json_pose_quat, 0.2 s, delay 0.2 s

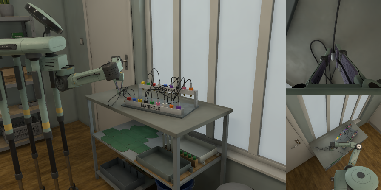R 566 218 846, 4 1 -100, -100 4 -4, 10. Base. Camera 688 -1544 1313, 3 96 -27, 100 -4 -4
{"arm": {"position": [0.566, 0.218, 0.846], "rotation": [0.017, -0.693, 0.720, -0.012], "gripper": 0.010}, "base": [0.000, 0.000, 0.000]}

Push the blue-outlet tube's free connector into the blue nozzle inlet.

{"arm": {"position": [0.598, 0.190, 0.956], "rotation": [0.173, -0.675, 0.704, -0.138], "gripper": 0.000}}
